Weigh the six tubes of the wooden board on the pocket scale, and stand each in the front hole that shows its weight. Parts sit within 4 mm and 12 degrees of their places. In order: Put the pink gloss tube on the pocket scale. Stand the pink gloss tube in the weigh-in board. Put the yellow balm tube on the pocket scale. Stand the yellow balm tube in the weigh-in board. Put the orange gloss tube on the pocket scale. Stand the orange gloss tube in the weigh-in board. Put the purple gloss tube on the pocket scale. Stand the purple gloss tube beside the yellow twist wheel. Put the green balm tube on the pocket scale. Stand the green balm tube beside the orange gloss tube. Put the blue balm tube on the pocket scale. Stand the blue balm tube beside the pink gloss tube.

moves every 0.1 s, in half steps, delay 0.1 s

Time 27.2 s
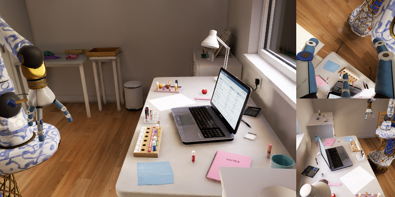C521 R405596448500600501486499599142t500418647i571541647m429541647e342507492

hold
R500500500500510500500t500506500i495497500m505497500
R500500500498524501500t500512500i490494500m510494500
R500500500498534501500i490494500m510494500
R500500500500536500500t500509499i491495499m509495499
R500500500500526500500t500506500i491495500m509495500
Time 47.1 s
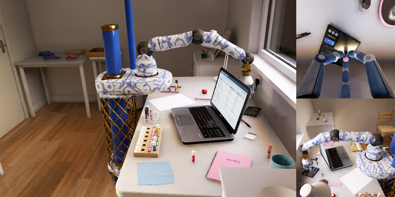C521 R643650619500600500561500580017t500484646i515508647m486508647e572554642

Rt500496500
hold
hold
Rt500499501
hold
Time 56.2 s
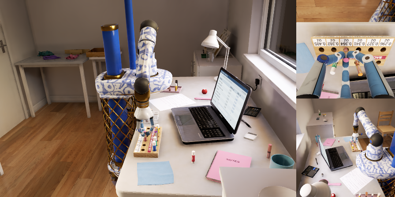C521 R487652525500600500561500580010t500489646i511507647m488507646e499532582

Rt500498500i501501500m499501500
Rt500498500i502501500m498501500
Rt500493500i505503500m495503500
Rt500493500i506503500m495503500
Ri504502500m497502500
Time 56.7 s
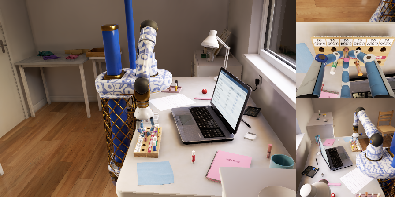C521 R487652525500600500561500580020t500483647i515509647m484509647e498532582

hold
R500496500t500499500
R500476502
R504454506t500498500i502501500m498501500
R524448526
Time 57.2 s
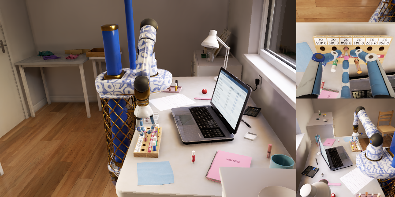C521 R487648525500600500561500580026t500479647i518511647m482511647e499530583

R543458551
R559478567e537454541
R561500569e539466533
R549512557e530482521
R533514539e518492510
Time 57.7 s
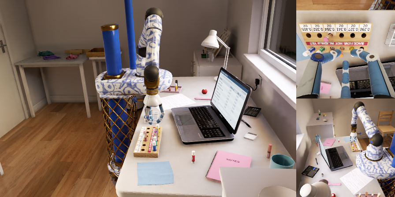C521 R500642540500600499561501580030t500477647i520512647m480511647e506518592

R518510520e510500504
hold
hold
hold
R500518502
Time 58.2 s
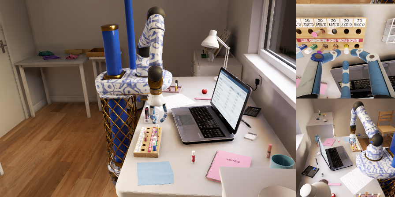C521 R504644544500600500561500580030t500477647i520512647m480512647e508517594

R502534502
R502538502
R502532502
R500518500
hold
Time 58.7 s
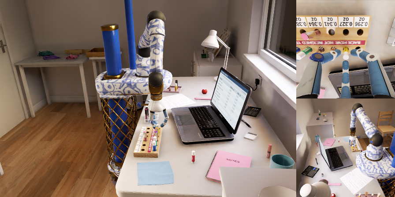C521 R504652544500600500561500579030t500477647i520512647m480512647e508521590

R500500500
Rt500503500i497498500m503499500
Rt500506500i495497500m504497500
Rm504497500
Rt500506500i495497500m505497500
Rt500506500i495497500m505498500
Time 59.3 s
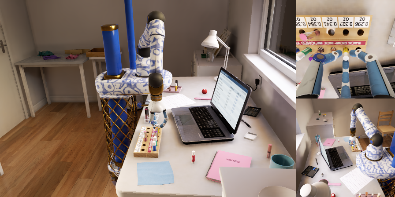C521 R504652544500600500561500579022t500482647i516510647m483510647e508522590

Rt500505500i495497500m505498500
Rt500506500i494497500m505497500
Rt500503499i496497498m503498499
Rt500507496i490494494m509494495
Rt500512493i484490489m515491490
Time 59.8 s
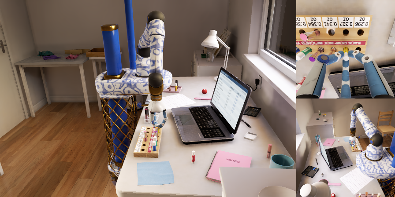C521 R504652544500600500561500579013t500487648i513508648m487508648e508522590

R500496500t500513492i482490488m517490488
R500480500i483491489m517491489
R500458502m516492490
R502434504
R506418508t500512494
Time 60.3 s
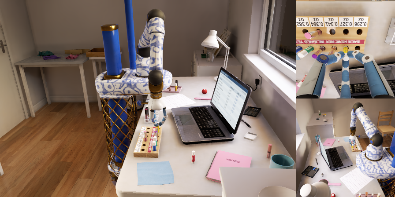C521 R504647544500600500561500580010t500488646i512507647m488507646e508518592

R521420530
R539434555
R555458573e525456566
R562482581e529466559
R564494585e525474552
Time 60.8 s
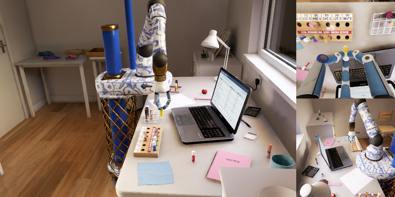C521 R512629555500600499561501580010t500488646i512507647m488507646e511504609

R564498587e523478550
R562500585e521482550
R562500585502500498500e519484548
R562500585
R564500585
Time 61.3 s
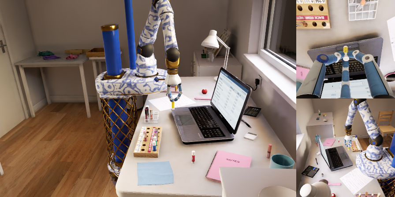C521 R529628579500600499561501580010t500488646i512507647m488507646e517498623

R564500585
R562500585
R562498585
R562500585
R564500585
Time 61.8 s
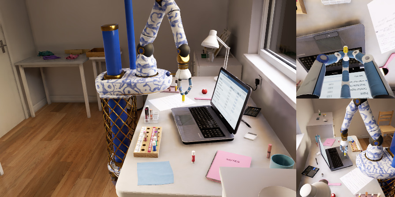C521 R547628603500600499561501579010t500488646i512507647m488507646e522495637

R564500585
R564500585
R566502581
R566504581e531510547
R568504581e531514549
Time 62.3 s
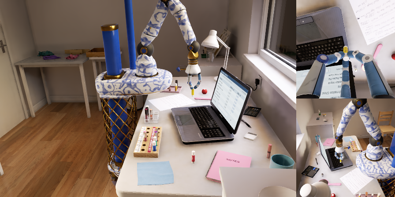C521 R565629626499600500561501579010t500488646i512507647m488507646e529496649

R568504581e529516543
R569504579
R573504575500500498500
R577504571
R585506558
